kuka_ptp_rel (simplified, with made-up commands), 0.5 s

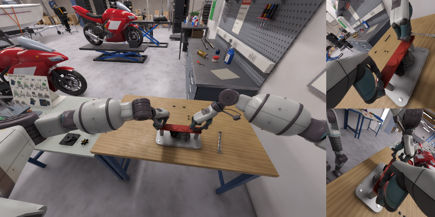R joints 79 55 -77 107 103 -65 -57, 569 -157 112, -1 -3 -100, -18 98 -2, 0, tips 24 43 133, 27 71 136, 9 54 83. L joints 72 50 -76 126 39 -67 48, 569 72 113, 1 2 -100, -87 49 1, 0, tips 24 -42 134, 27 -70 135, 9 -55 82. Torso joints 530. Base. Camera 156 10 670, 71 9 -70, 12 -99 0

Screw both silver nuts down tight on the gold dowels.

R: PTP_REL {A1 -2.05, A2 5.73, A3 -1.11, A4 11.54, A5 -31.02, A6 12.55, A7 53.85}
R: SET_index({index_x 0.6, index_y -1.1, index_z -0.9})
R: SET_middle({middle_x 0.0, middle_y 0.5, middle_z -1.5})
L: PTP_REL {A1 8.91, A2 0.48, A3 -6.74, A4 -9.63, A5 36.77, A6 12.94, A7 -55.10}
L: SET_thumb({thumb_x -0.4, thumb_y -2.5, thumb_z -1.6})
L: SET_index({index_x -0.2, index_y 0.9, index_z -0.7})
L: SET_middle({middle_x 0.0, middle_y -1.0, middle_z -2.2})
